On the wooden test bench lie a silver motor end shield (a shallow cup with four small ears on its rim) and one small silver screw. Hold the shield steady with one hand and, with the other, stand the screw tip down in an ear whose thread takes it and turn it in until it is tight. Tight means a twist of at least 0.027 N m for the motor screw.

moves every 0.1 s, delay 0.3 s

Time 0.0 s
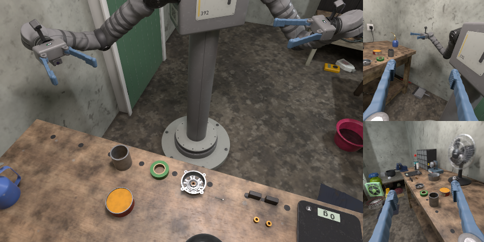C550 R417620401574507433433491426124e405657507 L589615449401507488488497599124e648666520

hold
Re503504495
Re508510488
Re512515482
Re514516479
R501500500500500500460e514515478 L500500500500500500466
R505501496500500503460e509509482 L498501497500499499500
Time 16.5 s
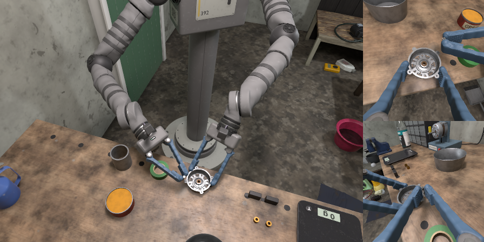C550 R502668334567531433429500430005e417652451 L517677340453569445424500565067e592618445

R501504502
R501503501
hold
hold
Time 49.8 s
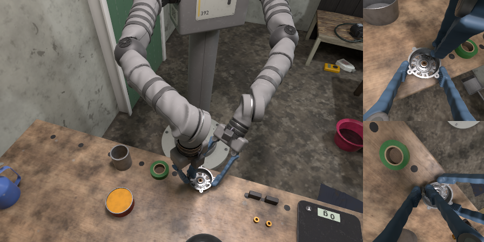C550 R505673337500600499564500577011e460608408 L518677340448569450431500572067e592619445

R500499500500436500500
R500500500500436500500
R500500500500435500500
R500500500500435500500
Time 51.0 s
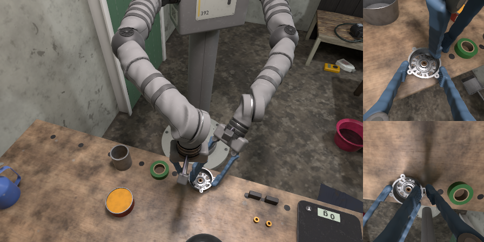C550 R505673337500600500402500482011e460600407 L518677340448569450431500572067e592619445

R500500500500439500489
R500500500500458500500
R500500500500483500500
R500500500500516500500
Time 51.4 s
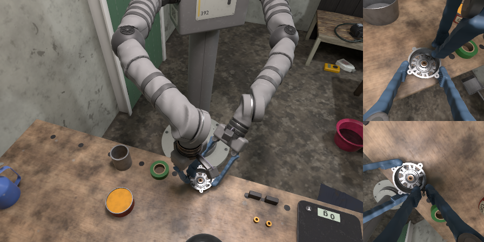C550 R504673337500600500446500416011e460599407 L518677340448569450431500572067e592619445

R500500500500543500500
R500500500500559500500
R500500500500564500500
R500500500500565500500
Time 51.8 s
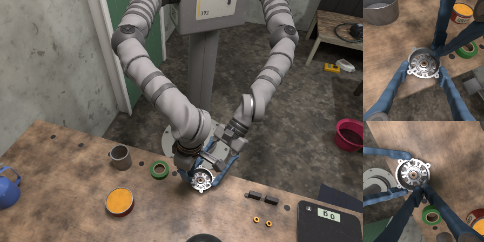C550 R505673337500600500440500420002e460599407 L518677340448569450431500572067e592619445

R500500500500565500500
R501500500500565500500
R501500500500565500500
R501500500500565500500
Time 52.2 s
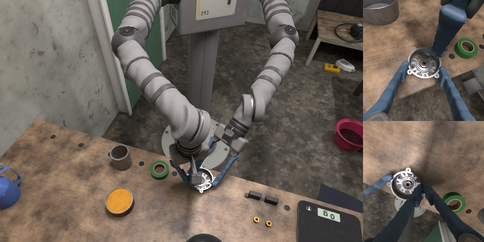C550 R504673337500600500401500488002e460601407 L518677340448569450431500572067e592619445

R500500500500564500500
R500500500500564500500e499510501
R501500500500565500500
R501500500500565500500
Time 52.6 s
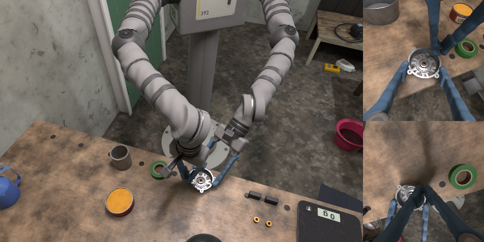C550 R504673337500600500424500565002e460603407 L518677340448569450431500572067e592619445

R501500500500565500500
R501500500500565500500
R501500500500565500500
R501500500500565500500
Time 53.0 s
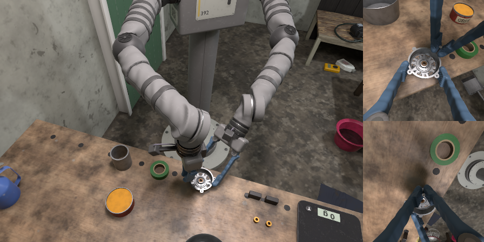C550 R504673337500600500495500600002e460606407 L518677340448569450430500572067e592619445

R501500500500565499500
R501500500500565499500
R500500500500561500500
R500500499500542500500
